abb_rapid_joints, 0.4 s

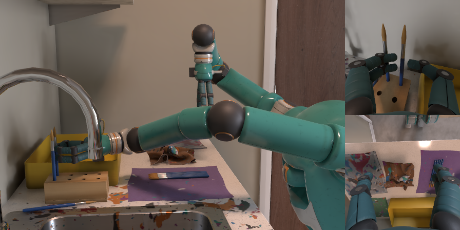R joints 142 80 -62 110 128 -115 -17, 386 -209 176, -1 0 -100, 0 100 0, 126, tips 0 -75 146, 12 74 147, -12 74 147. L joints 138 30 -115 64 -152 69 22, 829 76 119, 95 30 -3, 30 -95 0, 19, tips 0 18 130, 12 -18 131, -12 -17 131. Torso joints 331. Base. Camera 637 1159 412, -11 -98 -18, -99 11 -1
T_ROB_R: MoveAbsJ [142.3,80.3,-62.5,109.9,128.1,-114.8,-17.1], vmax, fine, tool0;
T_ROB_R: g_MoveTo 126.1;
T_ROB_R: Set_thumb [0.0,-74.9,145.6];
T_ROB_R: Set_index [11.5,73.6,146.7];
T_ROB_R: Set_middle [-11.5,73.6,146.7];
T_ROB_L: MoveAbsJ [138.3,30.5,-114.7,63.8,-151.7,69.3,22.0], vmax, fine, tool0;
T_ROB_L: g_MoveTo 18.7;
T_ROB_L: Set_thumb [0.0,18.2,129.7];
T_ROB_L: Set_index [11.5,-18.0,131.3];
T_ROB_L: Set_middle [-11.5,-17.2,131.1];
Set_torso [331.4];
Set_base [0.0,0.0,0.0];

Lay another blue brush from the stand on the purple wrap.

T_ROB_L: g_MoveTo 5.0;
T_ROB_L: Set_thumb [0.0,11.2,129.7];
T_ROB_L: Set_index [11.5,-10.9,130.4];
T_ROB_L: Set_middle [-11.5,-10.1,130.1];
Set_base [-0.1,0.2,0.0];
